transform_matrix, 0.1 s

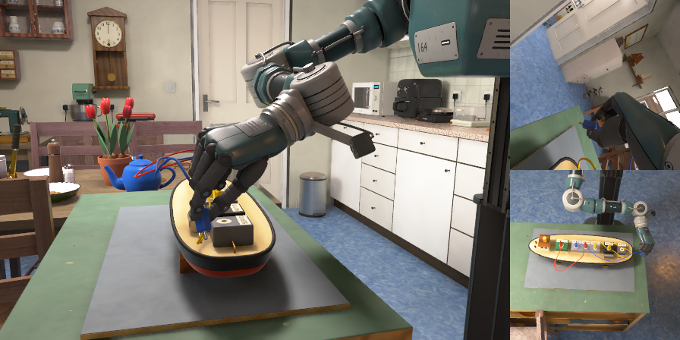R 501 222 985, 50 -11 -86, 68 66 31, 1, tips 15 36 125, 16 60 125, 6 45 63, -10 43 56, -22 41 51. Camera 496 734 1136, -11 -98 -19, -99 11 0
matrix: -0.535 0.683 0.498 0.501 0.743 0.661 -0.107 0.222 -0.402 0.312 -0.861 0.985; gripper: 0.001; thumb: 0.015 0.036 0.125; index: 0.016 0.060 0.125; middle: 0.006 0.045 0.063; ring: -0.010 0.043 0.056; little: -0.022 0.041 0.051

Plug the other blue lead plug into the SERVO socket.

matrix: -0.608 0.555 0.568 0.494 0.622 0.777 -0.093 0.213 -0.493 0.297 -0.818 0.997; gripper: 0.000; thumb: 0.019 0.066 0.111; index: 0.021 0.031 0.112; middle: 0.006 0.045 0.062; ring: -0.010 0.042 0.056
